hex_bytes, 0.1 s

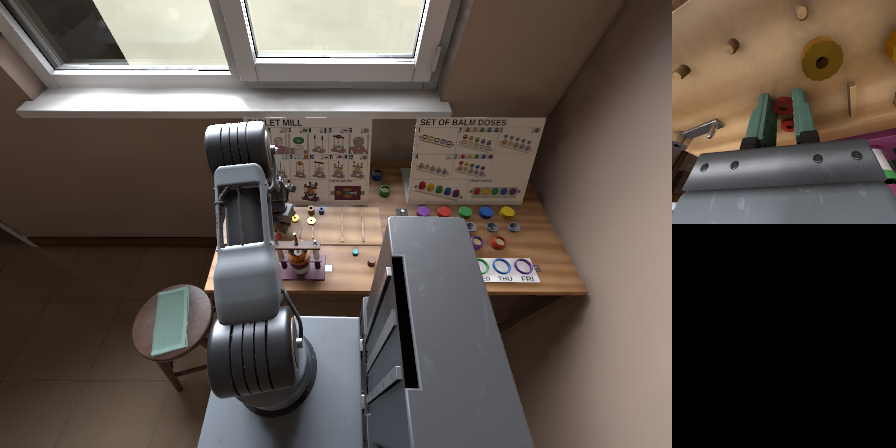R -187 796 560, 0 100 0, 98 0 -21, 21. Base. Head -89 54. Camera 1547, 0 81 58, 100 0 0

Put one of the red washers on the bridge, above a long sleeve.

7F57FF75D80080081CE24800800800800800
